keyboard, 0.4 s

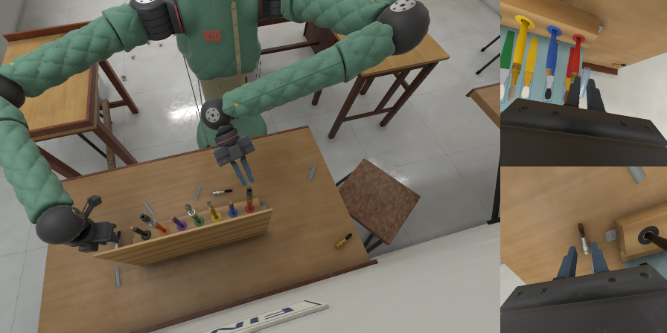R -437 753 128, 0 100 0, 99 0 14, 26. L -12 643 282, 40 60 -70, 90 -9 43, 13. Base. Camera 807, 0 89 45, 100 0 0

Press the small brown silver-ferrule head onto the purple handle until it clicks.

L> a52 r35 s24 k15 q1 l6 x2
